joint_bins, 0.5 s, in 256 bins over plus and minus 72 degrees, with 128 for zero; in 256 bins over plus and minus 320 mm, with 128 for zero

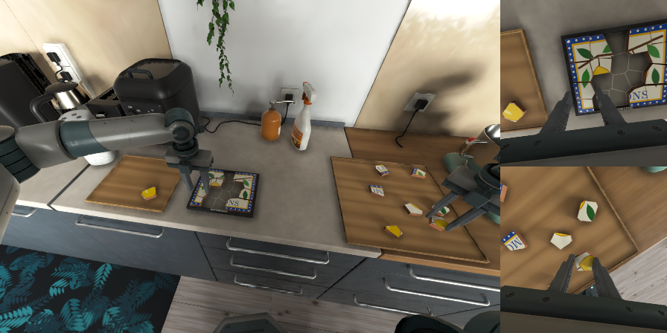R joints 111 101 -115 119 -96 88 -102, 355 -592 68, 0 0 -100, -86 -51 0, 39. L joints 84 33 -93 108 83 -86 61, 565 125 45, 0 0 -100, -25 -97 0, 51. Torso joints 760. Base. Head -6 46. Camera 134 -11 586, 69 -7 -72, -10 -99 0

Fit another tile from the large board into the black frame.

121 96 126 142 130 115 198 0 130 148 131 131 131 126 113 110 128 128 128 128 128 128
